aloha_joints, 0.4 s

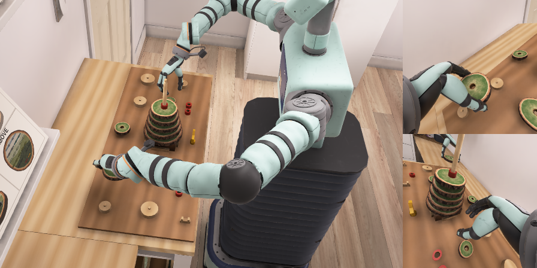R joints 61 65 -59 120 85 -55 57, 442 -98 131, -20 29 -94, 83 56 -1, 39, tips 13 13 105, 20 65 105, 5 65 105. L joints 83 80 -95 95 120 -25 20, 557 274 124, -8 -40 -92, -98 21 -1, 74, tips 13 3 104, 18 -85 106, 4 -84 105. Torso joints 242. Base. Camera 347 1019 1083, -2 -69 -72, -99 -8 10
[1.455, 1.389, -1.662, 1.664, 2.093, -0.436, 0.354, 0.92, 0.013, 0.003, 0.104, 0.018, -0.085, 0.106, 0.004, -0.084, 0.105, 1.063, 1.137, -1.033, 2.102, 1.489, -0.957, 0.991, 0.48, 0.013, 0.013, 0.105, 0.020, 0.065, 0.105, 0.005, 0.065, 0.105, 0.242, 0.000, 0.000, 0.000]

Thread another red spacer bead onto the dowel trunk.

[1.686, 1.402, -1.696, 1.842, 1.981, -0.561, 0.663, 0.74, 0.013, -0.001, 0.106, 0.018, -0.082, 0.106, 0.004, -0.083, 0.105, 0.932, 1.179, -1.043, 2.166, 1.389, -0.871, 0.935, 0.48, 0.013, 0.013, 0.105, 0.020, 0.064, 0.105, 0.005, 0.065, 0.105, 0.242, 0.000, 0.000, 0.000]
